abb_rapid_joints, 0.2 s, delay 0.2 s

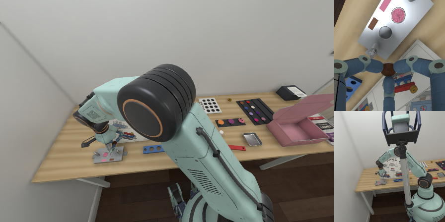R joints -43 31 90 -9 52 55, 382 368 89, 0 0 -100, 99 -11 0, 20, tips 0 -19 133, 15 7 133, -16 8 132. Torso joints 194. Base. Camera 50 185 659, 61 -21 -77, -33 -95 0
MoveAbsJ [-42.8,31.0,89.8,-9.2,51.7,54.6], vmax, fine, tool0;
g_MoveTo 19.7;
Set_thumb [0.0,-19.1,132.7];
Set_index [15.0,7.4,133.0];
Set_middle [-15.7,8.4,132.4];
Set_torso [194.3];
Set_base [0.0,0.0,0.0];

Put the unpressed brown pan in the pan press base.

MoveAbsJ [-46.3,36.4,89.8,-10.3,46.5,59.0], vmax, fine, tool0;
g_MoveTo 4.7;
Set_thumb [0.0,-15.5,130.7];
Set_index [10.9,4.9,130.6];
Set_middle [-10.8,4.7,128.8];
Set_base [-0.1,0.1,0.0];
